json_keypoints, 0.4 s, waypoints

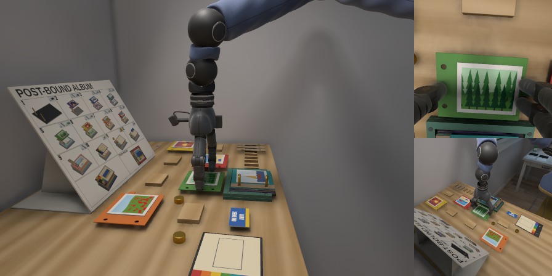R 694 -251 31, -1 0 -100, 35 -94 0, 101, tips 0 -64 177, 15 60 178, -15 60 178. Base. Camera 347 365 295, 46 -85 -23, -88 -48 -1
{"arm": {"points": [694.3, -250.8, 151.2, 672.5, -194.4, 31.1, 714.8, -308.0, 31.2], "thumb": [0.0, -63.8, 176.7], "index": [15.2, 60.3, 177.7], "middle": [-15.2, 59.7, 177.5]}, "base": [0.0, 0.0, 0.000]}

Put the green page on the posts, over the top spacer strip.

{"arm": {"points": [694.9, -251.4, 160.6, 675.6, -202.1, 40.8, 712.2, -300.4, 40.4], "thumb": [0.0, -56.7, 176.8], "index": [15.2, 55.3, 178.6], "middle": [-15.2, 52.9, 178.5]}}
